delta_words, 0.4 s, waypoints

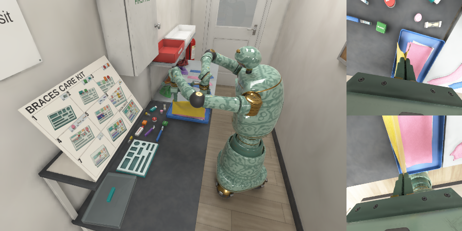R 210 726 1113, 1 100 1, 24 -1 97, 2. L 19 726 1158, 3 100 2, 22 -3 97, 2. Base. Camera 887, 0 60 80, 100 0 0

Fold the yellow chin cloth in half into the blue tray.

R down 30 away 4 tipnear 1 close 2 L down 29 away 4 tipaway 0 open 1 B500500500
